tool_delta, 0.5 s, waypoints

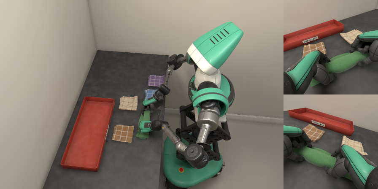R 35 1365 1063, -5 91 -42, -99 0 12, 17, tips 15 25 124, 14 69 125, 6 45 62, -10 43 56, -22 42 51. L 23 1365 961, 5 91 40, 99 0 -12, 18, tips 15 -25 124, 15 -70 125, 6 -45 63, -10 -43 56, -22 -42 51. Base. Camera 2229, 0 74 68, 100 0 0

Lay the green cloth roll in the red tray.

R504500492500500500485t503532489i506469489m500500501r500500500l500500500 L504500491500500500485t501482496i503518495m500500500r500500500l501500501 B500500500
